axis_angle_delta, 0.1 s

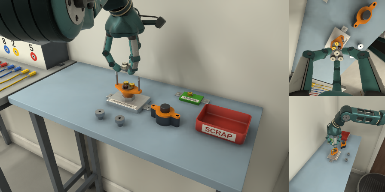R 480 235 120, 0 0 -100, -98 -20 0, 31, tips 0 -24 152, 20 12 152, -20 12 152. Base. Camera 54 -204 393, 64 56 -52, 66 -76 -1

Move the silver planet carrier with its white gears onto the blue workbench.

position: 0.0 0.0 0.5; gripper: 1.6; thumb: 0.0 1.0 -0.4; index: -1.3 -0.8 -0.7; middle: 1.3 -0.7 -0.7
base: 0.0 0.0 0.0
